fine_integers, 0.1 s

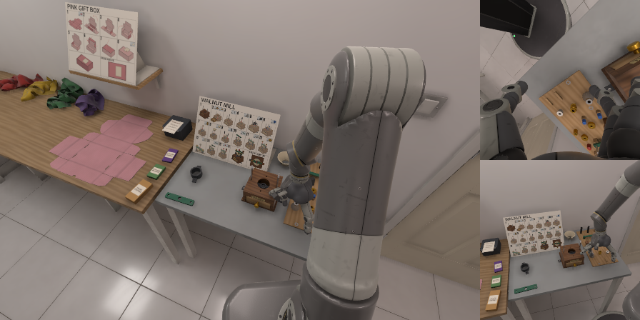R 430 -79 131, -21 -6 -98, 91 35 -21, 119, tips 0 -75 177, 30 124 157, 0 68 178, -30 125 157. Base. Camera 18 152 900, 67 -4 -74, -6 -100 0
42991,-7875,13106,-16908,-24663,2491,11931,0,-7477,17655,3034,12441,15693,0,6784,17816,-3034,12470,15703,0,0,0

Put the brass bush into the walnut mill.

45271,-11431,12215,-19673,-22787,2232,10221,0,-6772,17554,3034,12414,15750,0,5570,17813,-3034,12471,15723,-21,0,6
